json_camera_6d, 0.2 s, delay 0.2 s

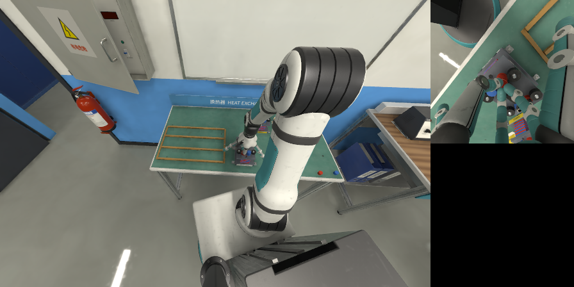R 171 39 843, 0 57 82, 24 -79 56, 5, tips 0 -11 146, 113 -37 129, 7 8 146, -7 8 146, -112 -36 129. Base. Camera 829, 0 -58 -81
{"arm": {"position": [0.171, 0.039, 0.843], "rotation": [-0.971, -0.196, 0.139, 0.240, -0.794, 0.558], "gripper": 0.005, "thumb": [0.000, -0.011, 0.146], "index": [0.113, -0.037, 0.129], "middle": [0.007, 0.008, 0.146], "ring": [-0.007, 0.008, 0.146], "little": [-0.112, -0.036, 0.129]}, "base": [0.000, 0.000, 0.000]}

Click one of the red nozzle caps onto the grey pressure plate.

{"arm": {"position": [0.171, 0.042, 0.845], "rotation": [-0.971, -0.194, 0.140, 0.240, -0.791, 0.563], "gripper": 0.013, "thumb": [0.000, -0.015, 0.148], "index": [0.113, -0.037, 0.129], "middle": [0.008, 0.014, 0.148], "ring": [-0.006, 0.013, 0.148], "little": [-0.112, -0.036, 0.130]}, "base": [0.000, 0.000, 0.000]}
